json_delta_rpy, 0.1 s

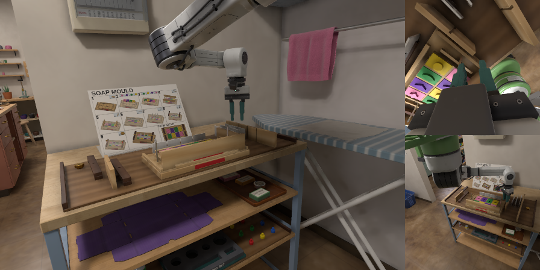R 751 -181 978, -1 0 -100, -59 -81 0, 27. Base. Camera 25 407 1162, 83 -49 -26, -52 -86 -5

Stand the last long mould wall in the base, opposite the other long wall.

{"arm": {"position": {"x": 9.1, "y": -24.5, "z": -7.9}, "rotation": {"roll": 0.0, "pitch": -0.2, "yaw": 6.8}}}
